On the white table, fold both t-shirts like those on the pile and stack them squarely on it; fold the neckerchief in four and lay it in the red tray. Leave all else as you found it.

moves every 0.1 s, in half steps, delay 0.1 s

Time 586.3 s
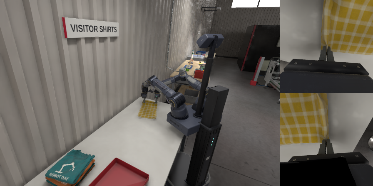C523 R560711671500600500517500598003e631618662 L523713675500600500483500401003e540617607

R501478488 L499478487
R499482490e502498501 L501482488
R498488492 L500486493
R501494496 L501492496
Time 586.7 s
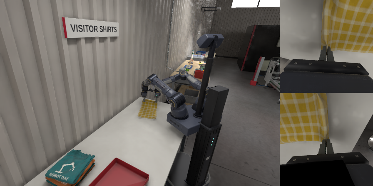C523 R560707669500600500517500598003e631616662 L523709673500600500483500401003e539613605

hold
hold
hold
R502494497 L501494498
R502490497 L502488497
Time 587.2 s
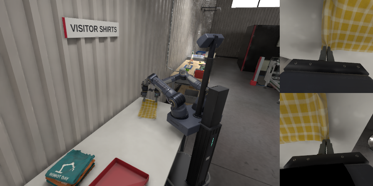C523 R560706668501600500517500598003e631616662 L523709673500600500483500401003e539613605

R502484494 L502482497
R502480494 L501480496
R501474491 L502474494
R501470491 L502470494
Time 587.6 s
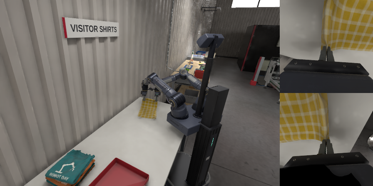C523 R560703667501600500517500598003e632613661 L523705672500600500483500401003e539610604

R502466489 L502464494
R502462489 L500462493500502500500
R501460488 L502460494
R499460490 L502460494
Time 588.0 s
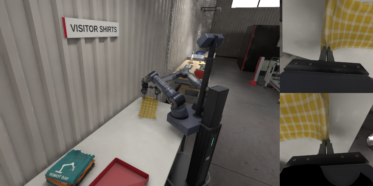C523 R560695665500600500517500598003e633608660 L522697671500600500482500402003e539605602

R501460491 L502460494
R502458494 L501458496
R502460494 L501458496
R501458496e508490498 L501458496
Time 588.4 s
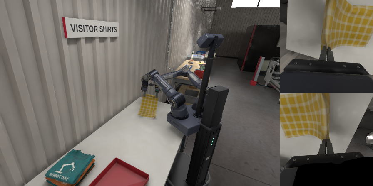C523 R560687664501600500517500598003e634604659 L522689671500600500482500402003e540600599

R501458496 L501458496
R502460497 L501460496
R501458496 L502460497
R502458497 L502458497
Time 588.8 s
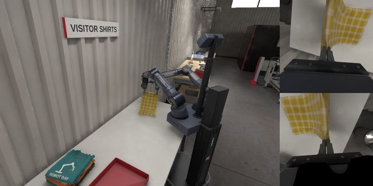C523 R559678663500600500517500598003e635600658 L522680670500600500482500402003e540597597

R502460497 L502458497
R502458497 L501460496
R502458497 L501458496
R502460497 L502460497
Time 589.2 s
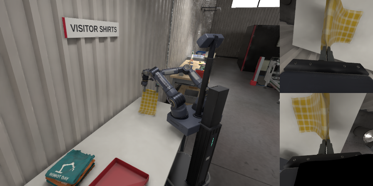C523 R559669663501600500517500598003e636597656 L522672669500600500482500402003e541593596

R502458497 L502458497
R502458497 L502458497
R501458498 L504458498
R501460498 L503460499
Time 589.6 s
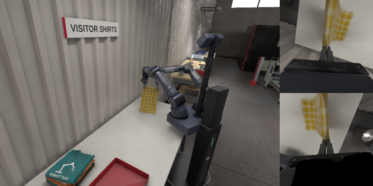C523 R559660663500600500517500598003e637593654 L522662669500600500482500402003e543591594

R503460499 L503460499
R503458499 L501458498
R502458501e501498496 L503458499
R502460501 L502460501
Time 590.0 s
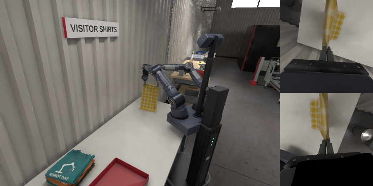C523 R559652663500600500517500599003e637591652 L522654669500600500482500402003e544589594

R503460502 L503460502
R503458502 L503460502
R503458502 L503460502
R502460504 L502462504
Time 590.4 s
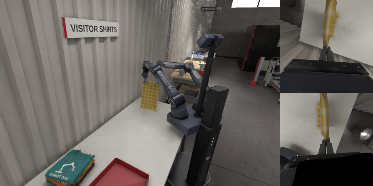C523 R559644664500600500517500598003e637589650 L522646670500600500482500402003e546589595

R502464504 L502464504
R505470503 L503468502
R503474502 L502474501
R503476502 L503478499
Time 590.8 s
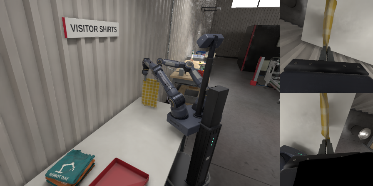C523 R560637665501600500517500598003e636588649 L523640671500600500482500402003e547590597

R502482501 L503482499
R503488499 L503488499
L503494499
hold
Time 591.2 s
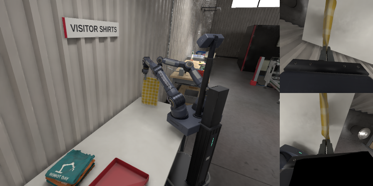C523 R560634665501600500517500598003e635588648 L523637672500600500482500402003e548590598

hold
hold
hold
hold
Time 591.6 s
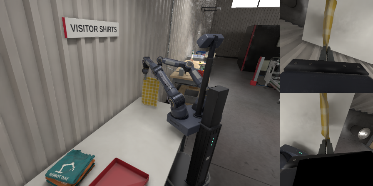C523 R560634665501600500517500598003e635588648 L523637672500600500482500402003e548590598

hold
hold
hold
hold
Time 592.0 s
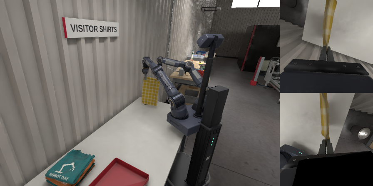C523 R560634665501600500517500598003e635588648 L523637672500600500482500402003e548590598

hold
hold
hold
hold
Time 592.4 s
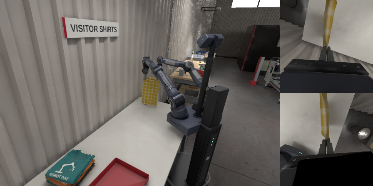C523 R560634665501600500517500598003e635588648 L523637672500600500482500402003e548590598

hold
hold
hold
hold
hold
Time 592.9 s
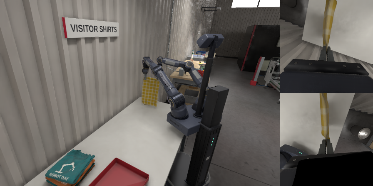C523 R560634665501600500517500598003e635588648 L523637672500600500482500402003e548590598

hold
hold
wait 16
R502500497502500501500 L502502497503500499500
R503504492 L501506491
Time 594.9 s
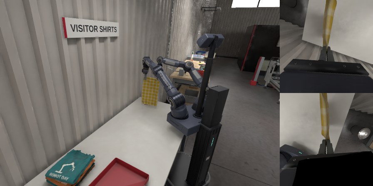C523 R560634665501600500517500598003e635588648 L523637672500600500482500402003e548590597

R501510488502500501500 L501510488503500499500
R500514486503500499500 L500512486503500499500
R499516483504500501500 L499516483506500499500
R499518480504500501500 L499518480506498499500
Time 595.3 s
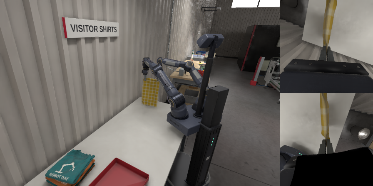C523 R559637663500600502517498598003e636587648 L522640670500600502482502402003e546586592

R499522476506500499500 L499520476506498499500
R497524472506500499500 L499524473506500499500
R497524469504500501500 L497524469
R496524466504500501500e494504501 L496524466504500501500
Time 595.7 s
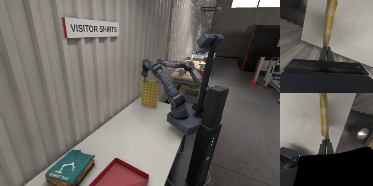C523 R558642658501600506517494598003e636586647 L521645665501600506483506402003e543582585

R496524466 L497524465504500501500
R497524465503500499500 L497522465504500498500
R497522465503500499500 L497522465504500498500
R497522465503500499500 L494522465
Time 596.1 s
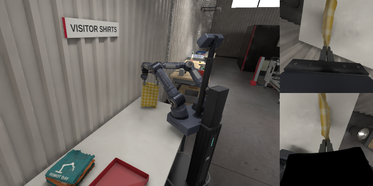C523 R557648651501600509517491598003e635586646 L520650657502600509483509402003e541578577

R496524466503500499500 L496522466503500499500
R496526466 L496524466
R496526466 L498524467
R498526467 L498526467
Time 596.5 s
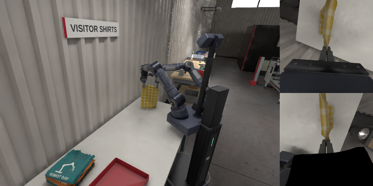C523 R556653644502599510517490598003e632586645 L519656650502599511483511402003e540576571

R498524467 L498526467
R498524467 L496526466
R498526467 L498524467
R497526469 L498524467
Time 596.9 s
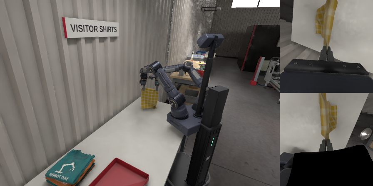C523 R555659637501599510517490598003e630587643 L518662643502599511483511402003e539575567

R497526469 L497526469
R498526467 L497528469
R498526467 L497526469
R497528469 L498526467
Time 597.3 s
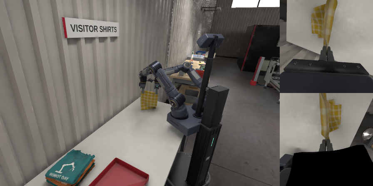C523 R553665630501599510517490598003e626589641 L517668637502599511483511402003e538575563

R498526470e483514496 L498526467
R497526469e483516496 L498526467
R498526467e482514495 L497526469499500502500
R498528467497500501500 L497526469
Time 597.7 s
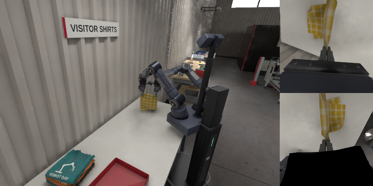C523 R552671623501599510517490598003e623591640 L515674630502599511483511402003e537574561

R497528469 L498526470497500501500
R498528470497500501500 L498526470497500501500
R498526470497500501500 L497528469497500501500
R497526469496500502500 L498526467497500501500
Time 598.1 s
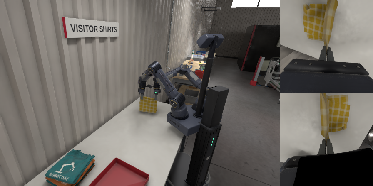C523 R551677617501600508518492598003e619594638 L514680624502600509483509402003e536575559

R497526469 L498526467497500501500
R498526470497500501500 L498526470496500502500
R498526470 L498526470
R497524472497500501500 L499526473497500501500
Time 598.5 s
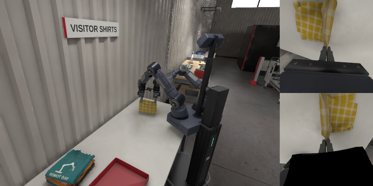C523 R550683610501600506517494598003e616596636 L513686617501600506483506402003e535576559

R499522473 L498522474
R498520477497500501500 L498520477497500501500
R501518481 L499516480
R501514484499500502500 L500512486
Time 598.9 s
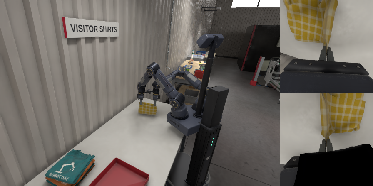C523 R549688605501600504518496598003e613599635 L512691612501600505483505402003e533577558

R501508488 L501508488
R501506491499500502500 L501506491
L502502494
hold
